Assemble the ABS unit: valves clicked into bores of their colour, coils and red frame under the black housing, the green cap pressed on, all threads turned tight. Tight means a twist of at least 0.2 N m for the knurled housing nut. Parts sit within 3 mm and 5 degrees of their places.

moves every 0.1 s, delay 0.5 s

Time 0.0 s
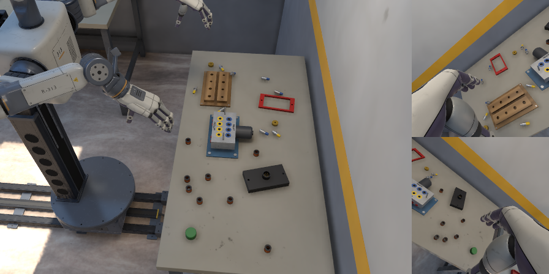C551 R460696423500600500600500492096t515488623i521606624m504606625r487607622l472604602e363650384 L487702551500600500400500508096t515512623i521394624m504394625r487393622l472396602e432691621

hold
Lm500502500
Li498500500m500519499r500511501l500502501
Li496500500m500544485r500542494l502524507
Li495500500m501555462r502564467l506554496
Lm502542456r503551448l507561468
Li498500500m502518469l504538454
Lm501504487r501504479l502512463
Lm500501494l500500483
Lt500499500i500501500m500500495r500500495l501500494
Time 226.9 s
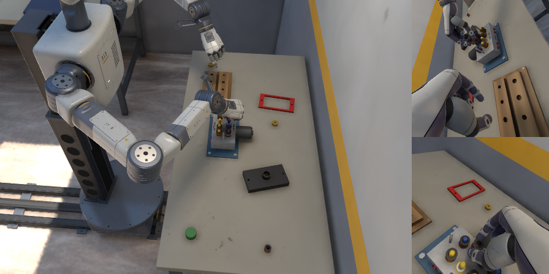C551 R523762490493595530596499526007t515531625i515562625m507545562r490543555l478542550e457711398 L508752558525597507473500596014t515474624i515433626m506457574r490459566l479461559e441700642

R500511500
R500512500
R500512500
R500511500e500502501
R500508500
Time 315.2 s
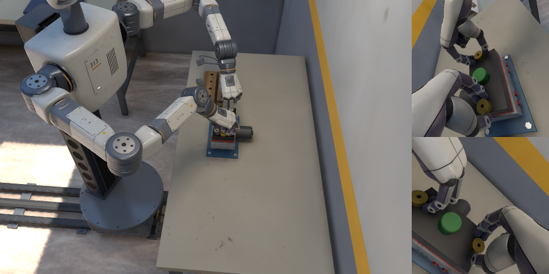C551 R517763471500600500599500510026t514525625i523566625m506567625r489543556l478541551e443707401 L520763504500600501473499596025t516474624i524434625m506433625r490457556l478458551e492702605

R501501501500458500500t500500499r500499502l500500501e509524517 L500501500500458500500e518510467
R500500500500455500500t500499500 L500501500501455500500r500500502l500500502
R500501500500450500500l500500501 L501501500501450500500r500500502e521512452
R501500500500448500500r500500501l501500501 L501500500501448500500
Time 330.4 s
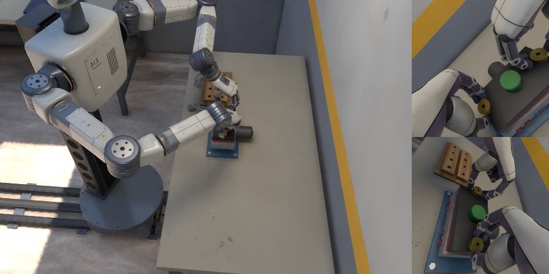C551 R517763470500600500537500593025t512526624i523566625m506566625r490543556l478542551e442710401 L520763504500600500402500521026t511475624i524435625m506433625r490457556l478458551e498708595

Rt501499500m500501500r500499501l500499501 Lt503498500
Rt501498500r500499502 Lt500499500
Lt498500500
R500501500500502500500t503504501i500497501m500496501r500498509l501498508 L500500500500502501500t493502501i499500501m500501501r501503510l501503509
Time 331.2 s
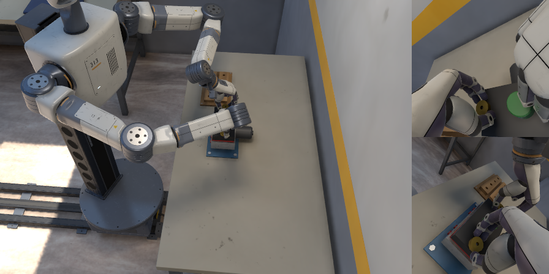C551 R517763470500600501483499599025t513527624i523566625m506567625r490542558l478541552e451712416 L520763503500600500406500467023t524472624i524435625m506433625r490457556l478458551e505713578

R500500501501548499500t502507498i500498499m500499499l501500497 L501500502500548500500t500467485i498516494r500500497l500500498
R500500501501544499500t502508498i499497499m500498499r500500497 L501500502500545499500t499469486i499515494m500513494r500500497l500499498
R500500502501542500500t503514496i499493498m500495498r500500497l501501498 L502500502499543499500t498472488i499514495m500511495l500499498
R500500502501541500500t504520493i498491497m499492496l500500498e495487491 L502500502499542500500t497477491i498510497m500509496r500499497l500499498e484486526
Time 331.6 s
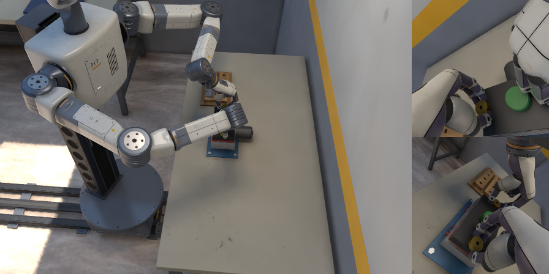C551 R517763470499600500501500600021t514528625i523565626m506563626r490540566l479539560e449713412 L519763503500600500401500485017t519469623i523438624m506437624r490459564l479461557e504712581

R500500502500541500500r500500497l500500498 L502501502499541500500t496481494i498508498m499507498l500499498
R500499503500541500500t505522493i499489497m500491497r500500497l500500498 L502501501500541500500t495486495i499506498m500505498
R501499503500540499500t506523493i499488497m500491497l500501498 L502501502500540500500t495491497i500504499m500503499r499499498l500499498
R502499503500540499500t506521493i499489497r500501498l500501498 L503501502499540500500t495497499i500501500m500501500e500494500
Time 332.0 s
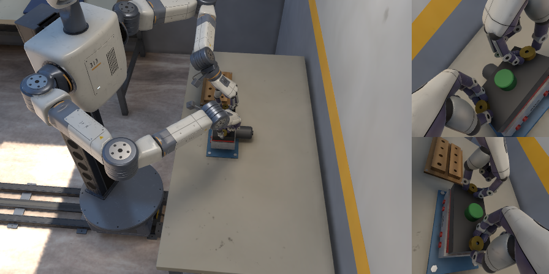C551 R517763470500600500560500580019t513529624i524564625m506563624r490540563l479539557e441709400 L519763503500600501411499546015t520469623i524439624m506438624r490460559l479460554e497707596

R502499503500540499500t506516495i498493498m500494498r500501498l500501498 L503501502499540500500t496492498i499503499m500503499r499499499
R502500503500541500500t507511498i499496499m500497499 L503501501499541500500t497485495i499507498m500506497r500499500
R502500503500542500500t507508498i499497499m500498499r499501498l500501499e518503529 L503501501499542500500t498481493i498509497m500508496l500500501e510512486
R503500503499545500500t506507498i500497499m500498499l500501499 L503501500500545500500t498479493i498510497m499509496
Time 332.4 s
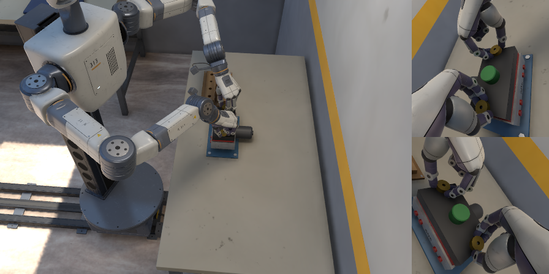C551 R517763470499600500594501535017t512531624i524563625m506562624r490540559l479540554e440705398 L519763503500600501450499586017t519469624i524438624m506437624r490459557l478459552e492703604

R503500503499552500500t506507498i500498499m500499499r499502500 L503501500500552500500t498478492i498511497m499510496
R502500503499546500500t506508498l500500501e519507541 L503500500500547501500t498477492i499511496l501500500
R502500502499528500500t507513497i499496499m500497499 L503500499499529501500t498478492
Rt507518495i499493498m500493497 Lt498480493i499510497m500509497
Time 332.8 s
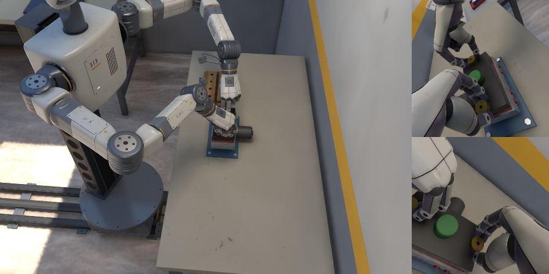C551 R516763470500600501598500481018t512529624i523563625m506562625r490541557l478541552e445707404 L519763503500600501502499600017t519470624i524438624m506437624r490458556l478458551e493702603

Rt508522493i499491497m500491496l501500499 L502500499t497482494i498509497
Rm500491497r500500499 Lt497483494m500508497
Rt506516495i499493498m500493497l500500499 L502500499500499500500t498486496i499507498m500506498
R503499501500493500500t502506499i499498500m500498500l500500501 L503500499500493500500t499495498i500503499m500502499
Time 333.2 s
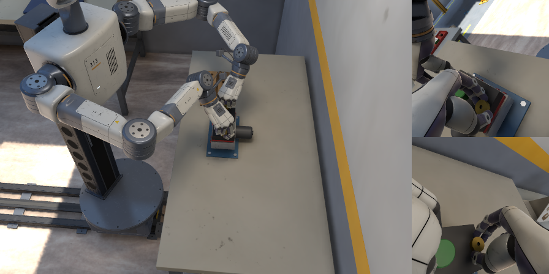C551 R516763470500600500569500428019t512529624i524563625m506563624r490542557l478542551e452710418 L519763504500600500560500580016t519469624i524438625m506437624r490457556l478458551e499707593

R503499501500484500500t500499500i500501500m500501500r500500501 L503500499500484500500t500501500i500499500m500499500
R503500501500469500500t500497500i500503500m500503500l500500501 L502501499500469500500t500503500i500497500m500497500
R503500501500456501500i500503500m500503500e483492465 L502501499500456500500i500497500
R501500500500452501500i500502500 L501501500500451500500
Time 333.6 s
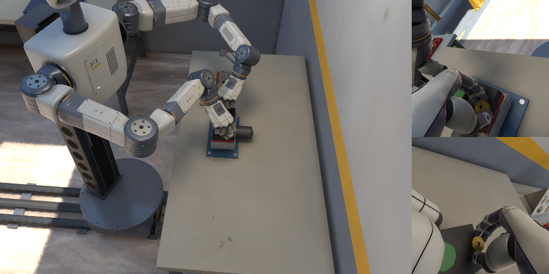C551 R516763470500600500566500425018t513530624i524563625m506562624r490543557l478542551e453710420 L519763504500600500563500578017t519469624i523438625m506437625r490457556l478458551e500707591

R500500499500455500500 L501501500500454499500
R500501499500458500500e484495475 L500501500500458499500
R501501499500458500500 L500501500500459500500
R500501499500459500500e488487482 L500501500500460500500
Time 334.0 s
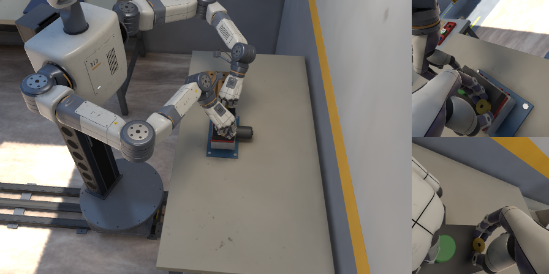C551 R517763471500600500585500447023t512526624i524565625m506565625r490542557l478542552e451709415 L519763503500600500538500592022t519472624i524436625m506434625r490457556l478458551e498707595

R500501499500459500500 L501501500500459500500
R501500498500460500500 L501501500500459500500
R502500498501460500500 L501501500499459500500
R502500499501460500500 L501501499500460500500
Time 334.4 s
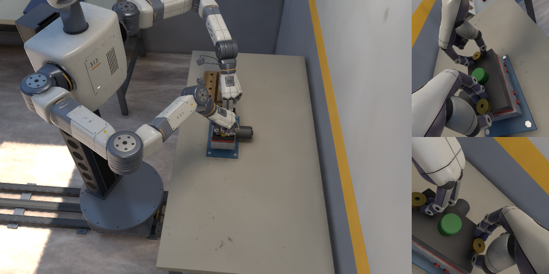C551 R517763471500600500600500506025t513525624i524566625m506566625r490542557l478541552e444707403 L519763504500600501477499597024t519473624i524435625m506433625r490457556l478458551e492704604

R502500500500458500500 L501501499500458500500i499500500
R501500501500457500500e510525519 L500501498501457500500
R501500499500454500500 L500501498500454500500t505497499
R500501499500449501500 L501501499501449500500t503498499i501500500
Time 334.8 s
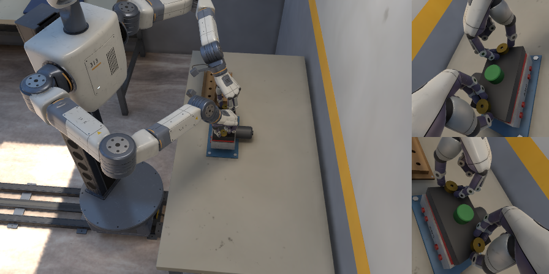C551 R517763471500600499581501558025t513526624i524566625m506566625r490542557l478541552e441703398 L519763504499600500429499571024t519473624i524434625m506433625r490457556l478458551e492705604

R500501500500451501500 L501501500501451500500i501500500
R500500502500468500500m500501500r500499501l500500501 L500501500501468500500t503497500
R500500500500487500500t501500500i500501500m500502500r500500503l500500503 L500500500501487500500t502497500
Rt502499500r500500504l501498505 Lt499499501i499497501m500499501r500501502l500501502
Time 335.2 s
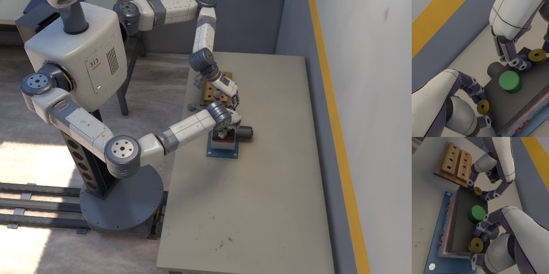C551 R517763471500600500537500593026t513525624i524566625m506566625r490542557l478541552e442710401 L519763504500600499402500521025t517473624i523434625m506433625r490457556l478458551e498710595

Rr500499504l501499503 Lt496500501r500503510l501503508
Rt502502500i500499500m500498500r500498506l501498505 Lt495501500i500501500m500502500
R501501501500506500500t501504500i500497500m500496500 L500501501501506501500i500505500m500505500r500501507
R500500501500514500500 L500501503501514501500t497501500m500505500l500500502
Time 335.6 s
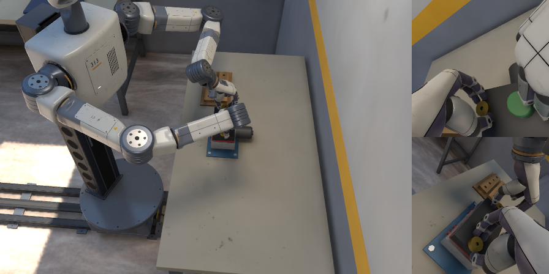C551 R517763471500600501484499599025t513526624i524566625m506566625r490542558l477541553e450713415 L520763503501600499405500468025t520474624i524434625m506433625r490457556l478458551e504716579

R499500500499528500500t500499500i500497500m500496500 L500501503500528500500i500504500m500504500e492488529
R499500500499541500500t500501500i500501500m499500500 L500501502500542500500t499488498i499503499m500503498r500500499
R499500500500548500500t502517495i499493498m499493497r500500498l501500498e477493463 L500501502500548500500t501472491i498510496m500510495r500500497l500500498
R500500501501546499500t504533487i498486495m499487493r500500497 L501501502500546500500t503460482i497517493m499515491l501500497
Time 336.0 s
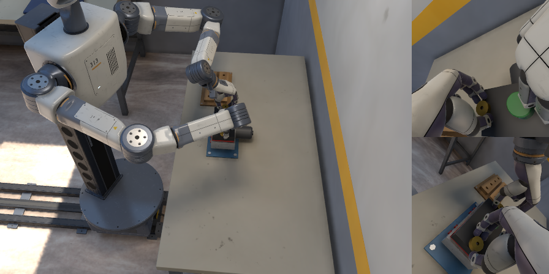C551 R517763470500600500483500599025t515527624i524566625m506566625r490540564l478539558e450713416 L520763503500600500405500467025t517474624i524433625m506434625r490460565l479461558e504716578

R500500502501542499500t506539482i497481493m499482491l501500497 L502501501499543500500i498519492m499515492r500500497
R501500502501541499500m500483492r500500497l501500497 L502501500499542500500t502462482i497522491m499516492r500500497l501499497
R502499502501541500500t508537482i497482493m500483492r500500497 L502501500499542500500t502463482m500515493r500500497e487485521
R502499502501541500500l501501497e502494501 L502501500500542500500t502466484i497519493m500514494r500500497l500500498
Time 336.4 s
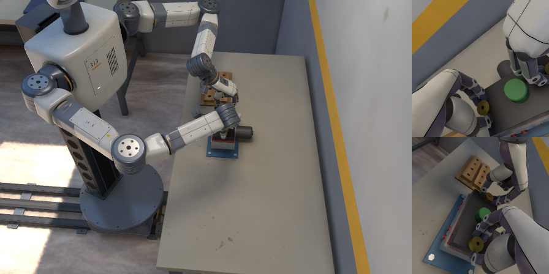C551 R517763470500600499526501597022t514527624i524565625m506564625r490540566l478539560e446714407 L520763504500600500400500510020t517473624i523437625m506439624r490460566l479461559e501712587

R502499502500541500500t509535484i497484494m500484493r500500497 L502501500500541500500t501469486i499517494m500512495r500500497l500500498
R502499502500542499500t510532486i496486495m501486494l500500498 L502501500499541500500t498476491i500513496m500508497l500500498
R503499502500542499500t510528489i496488496m500487495r500501497l500500498 L502501500499541501500t497481494i500511497m500506498r500499497l500499498
R503499501500543500500t511525491i497490496m499489495 L501501500499542500500t497482494i500510497l500499498
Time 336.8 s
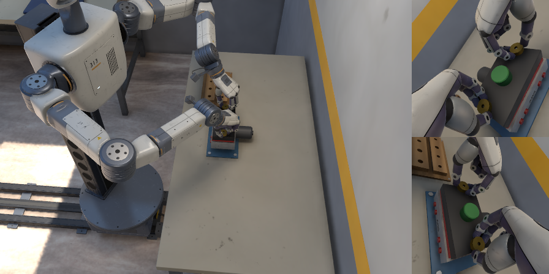C551 R516764470500600500575500566016t512531623i524562624m505561624r490540562l479539556e440708398 L520763504500600501423499563016t518470624i523437625m505441623r490460562l479461556e494708601

R503499501500544500500t512521493i498491497m499491496r500501498l500501498e519504529 L501501499500544500500t497483494i499510497m500506497
R503500501499546500500t512519494i498492497r500501498 L501501499500546500500t497484495m500506497r500499499l500499499
R503500502499551500500t513518495i498493498m500493497l500501499 L501501499500551501500t498482494i498512496
R503499502499551500500t514518495i498494498r500501499l500501499e522507546 L501501500500551501500t499477492i498514495m499509496r499498499
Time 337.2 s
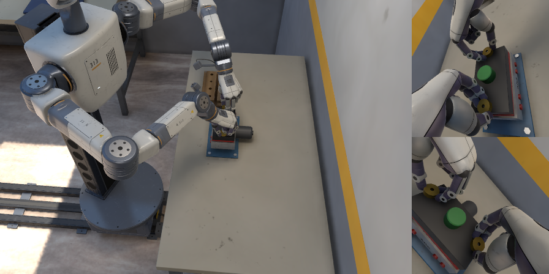C551 R517763470500600500599500515016t509531623i525561624m507562624r490540559l479539553e441707399 L520763504500600501468499595017t518470624i523436625m506441624r490460559l479460553e492704605

R502499503499534500500t516521494i498493498m499492497r499502499 L501501500499534501500t499474491i498515495m499510496
R502499503499515501500t518522493l500501500 L501501500500514500500t499473489i497516494m499510495
Rt520522493m499491497 L501501500500503500500
Rt521521493i498492497m500491496 Lt499473490
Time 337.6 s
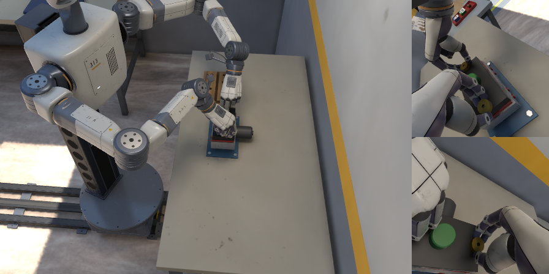C551 R517763470500600501590500456016t507531623i524561624m506561624r490541557l479540551e447710409 L520763503501600501528499596017t517471624i524436625m506440624r490459557l478459551e495705600

Lm500509496
Rt516519494i498492497m500493497 Lt499474490
R503500503500496500500t509509499i499496499m500497499 L502501500500495500500t499487496i499508498m500504498
R503500503500488500500t500499500i500501500m500501500 L502501500500488500500t500501500i500499500m500499500
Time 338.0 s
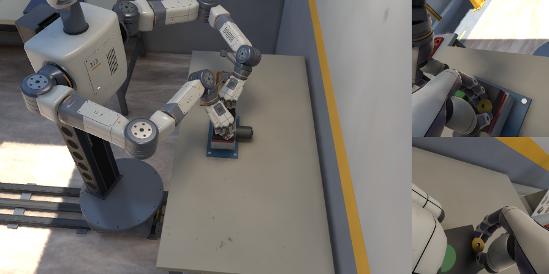C551 R517763470500600500566500425015t506531623i523561625m505561624r490543556l478542551e453712420 L520763503500600500563500578016t517470624i524437625m505441624r490457556l478459551e500708591

R503500502500473500500t500498500i500503500m500502500 L502501501500473500500t500502500i500497500m500498500
R502500502500458501500t501496500i500505500m500504500e485492467 L502501502501458500500t500503500i500496500m500497500
R500500501500451501500i500503500 L501501502500450500500
R499499500500454500500 L500501501500453499500m500499500
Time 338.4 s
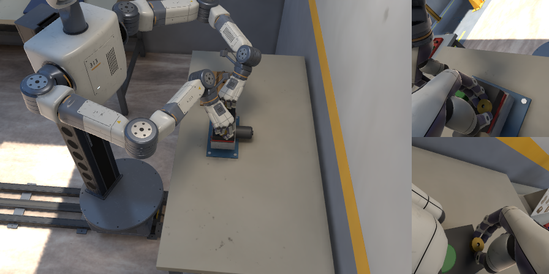C551 R517763470500600500567500425015t506531623i523561624m506561624r489543556l478542551e453712420 L520763503500600500563500578017t517470624i523437625m505441624r490457556l478459551e500708591

R499500499500457500500e482494471 L500501501500457499500
R501501499500459500500t502499500m500501500r500499502l500499501 L500501501500459500500
R501501499500459501500e488489482 L500501501500460500500i499499500
R500501499500458501500 L500501501500459500500
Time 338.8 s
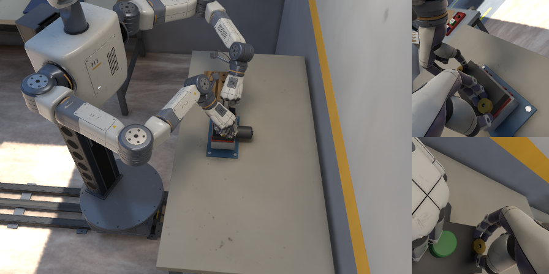C551 R517763471500600500591500460023t505526623i523565624m505565625r489543556l478542551e449710413 L520763503500600501525499597023t517473624i524433625m505437624r490457556l478459551e497707597

R500499498500459500500l501500501 L500501501500458500500i500498500
R501500498501460500500t502500500i500501500r500500501l501500501 L500501500499458500500
R502500499501459500500t504500501i500502501r500498503l500500502 L500501500500458500500
R501501499500458500500t505500501m501501501r501497504l501497503 L501501500500458500500i500499501
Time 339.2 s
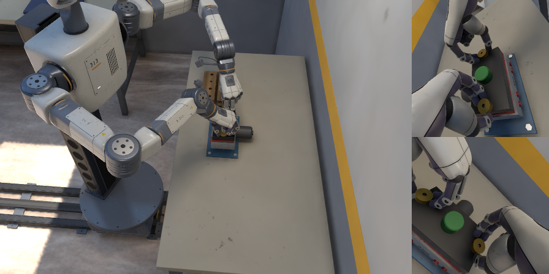C551 R517763471500600500599500517026t507525623i523566624m505566625r490542557l478541551e443708401 L520763504500600501467499594024t517474624i524433625m505437624r490457556l478459551e492704605

R500501500500456500500l501498505 L500501500501457500500
R500500499500454500500r500500502l501499504 L499501499501455500500
R501501499500449501500t502501500r500500502 L498501498501450500500t505499500e522514451
R501500499500449500500 L499501498501449500500
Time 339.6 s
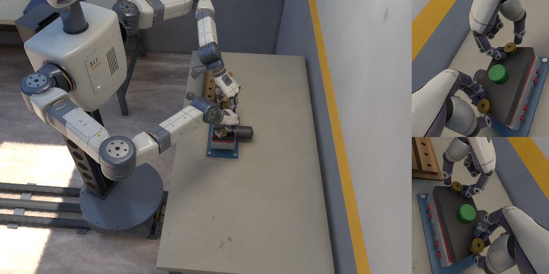C551 R517763470500600500574500567026t509525623i523566624m505567625r490542558l478541553e440706398 L520763504500600500421500562025t517474624i523432625m505437624r490457556l478459551e493706603

R500500501501466500500r500500502l500500501 L500501500501465500500
R500500501500486500500t501500500l500500501 L500501501
R499500500l500500501
Rr500501501 L499501500501500501500
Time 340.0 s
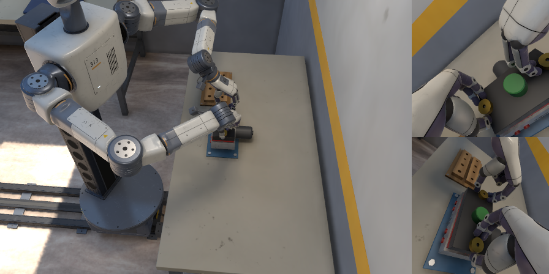C551 R517763470500600500523500597028t513525624i523568625m506568626r490539562l479539557e444712404 L520763504500600499400500507025t516475624i523432625m505437624r490457556l478459551e499711592

Rr500501501 Lt500499499
Rt501501500i500499500m500498500r500501502 Lt498499500i500502500m500499501r500501502l500501502
R501500500500505500500t501505500i500495500m500494500r500500501 L500501500500505500500t497499500i501505500m501502501r500502510l501502509
R500500500500512500500 L500501500500513500500t497501501i501505500l501502508
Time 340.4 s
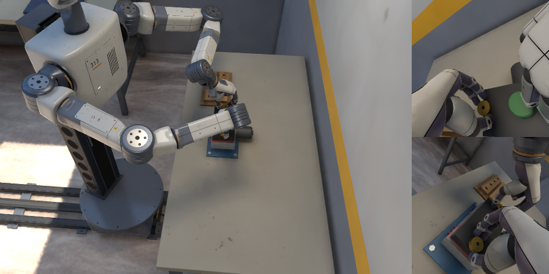C551 R517763471500600501483499599027t514525624i523568625m506568626r490539564l478539559e450713415 L519763504501600499406500467026t518476624i523432626m505437624r490457556l478459551e504715579

R500500500500526500500t500501500i500499500m500499500 L501501500500526501500t498501500i500506500
R500501500499541500500t501513496i499495498m500495497r500500499e479498465 L501501500501541501500t500490498i499505499m500504499e487485539
R500500500500548500500t503527490i498488496m499488494r500500497l501501498 L501501501500548500500t501474492i498511496m499511495r500500498l500500498
R500500501501546499500t505538482i497481492m499483491 L500501501500547500500t504461483i497518492m499517491r500500497
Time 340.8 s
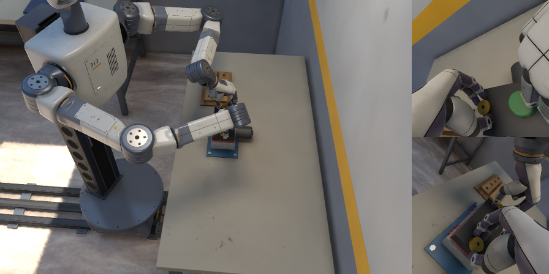C551 R517763470500600500483500599026t515526624i523567625m506567626r490540566l478539559e450713416 L519763504500600500406500467026t518475624i523432626m505436625r490458557l478459552e504715578

R500500502501543499500t507536483r500500497l501501497e488482479 L501501501500544500500t502460482i497520492m499516491l501500497
R501499502501541500500t511537482i497481492m499482491r500500497e493484487 L502501500499542500500t500463483r500500497l501499497
R501499501501541500500t515536484i498483494l500500498 L501501500499542501500t497466485m499514493r500500497e487484521
R501499500500542500500t518533485i498486495m498482492r500500497l500500498e501494500 L501501500500542501500t495468487i499517494m500511495l500500498
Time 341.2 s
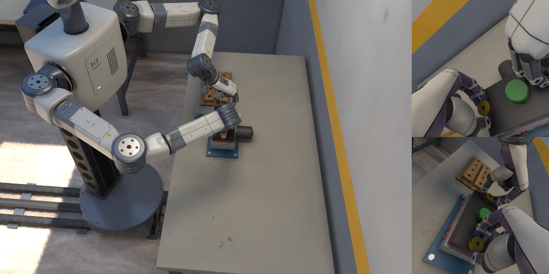C551 R517763470500600499525501597019t514529624i523564625m506562625r490540565l478539559e446713407 L520763504500600500400500507020t516474624i523437625m506440625r490459566l479461559e501712587

R502499499500542500500t521530488i498490497m498485494l500500498 L501501499500541500500t493472489i499516495m501509496r500499497l500500498
R501499501500543500500t522523492i497492497m499490496r500500497l500500498 L501502499500541500500t491476491i500514496m502507497l500500498
R501499501500543500500t521515496i497494498m501495498l500501498 L501502500500542500500t489480493i499511497m501505498r500499497l500499498
R499499505501543500500t511508499i499496499m501499500r500501498l500501498 L500501499500543500500t487483494i499509497m501504498r500499497l500499498
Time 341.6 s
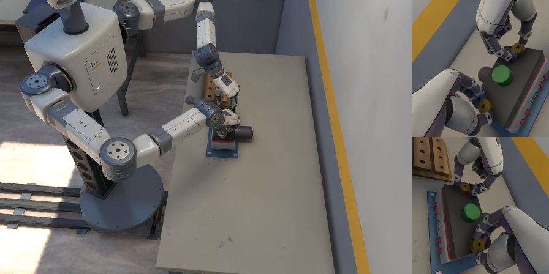C551 R517764471500600500574500567014t504532622i523559624m507562624r490540562l479540556e440708398 L520763504500600500422500562015t522470624i522437625m505443623r490460562l479460556e494708601

R500499507500543500500t510503500i499497499m501503501l500501498e519502528 L500501500499544501500t487486495i499507498m501502499
R500499508500545501500t510500501i499499500m501505502r499501499e522502535 L499502499499546501500t492489496i500507498m501500499l500499499
R500499508500550501500t511501502i500497500m500501502r499502500l500500501e524504543 L497502500500551501500t500492498i499510497r500499499l500499499
R499499508500552501500i500499500m500502501r499501501e523509548 L495501501500553501500t505493499i499512497m499502499
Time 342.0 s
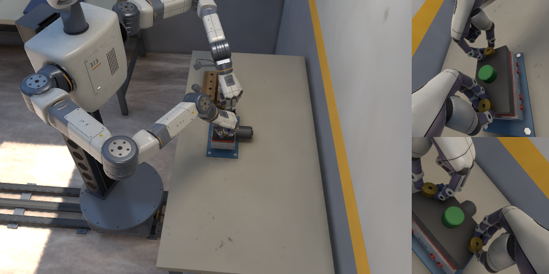C551 R517764469500600500599500517009t506535622i524561625m505556623r491540559l479540553e441707399 L520763504500600501466499594016t523471624i524437625m505443624r490459559l479460553e492703605

R500499507499537500500t513499502i501501500m500503501r500499509l501498508e516506536 L496501503500538501500t508487496i499511497m499505498e514510473
Rt516499502 L497501504500517501500t508486496
Rt518498502i500502501 L498501504501504501500i499512496
Rt520498502l500500502 Lt506489497i499511497m500500501
